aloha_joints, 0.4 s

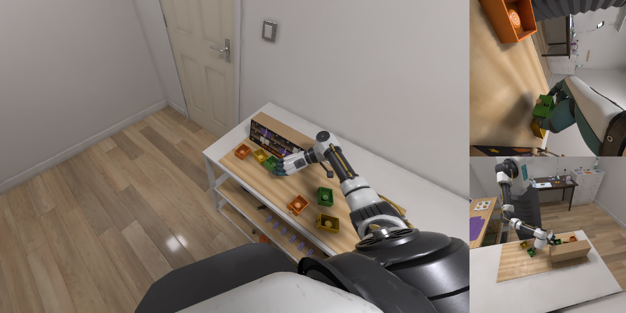R joints 11 40 74 93 -82 -143, 451 -363 66, 64 26 -72, -39 92 0, 29, tips 15 16 124, 15 76 125, 7 44 67, -9 40 59, -21 40 54. Torso joints 449. Base. Camera 63 -30 745, 59 -19 -78, -31 -95 0
[0.200, 0.701, 1.291, 1.628, -1.425, -2.501, 0.31, 0.015, 0.016, 0.124, 0.015, 0.076, 0.125, 0.007, 0.044, 0.067, -0.009, 0.040, 0.059, -0.021, 0.040, 0.054, 0.449, 0.000, 0.000, 0.000]

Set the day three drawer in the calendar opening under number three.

[0.091, 0.589, 1.598, 1.321, -0.988, -1.981, 0.15, 0.016, 0.031, 0.122, 0.016, 0.062, 0.122, 0.007, 0.044, 0.064, -0.009, 0.040, 0.058, -0.021, 0.041, 0.052, 0.449, 0.000, 0.000, 0.000]
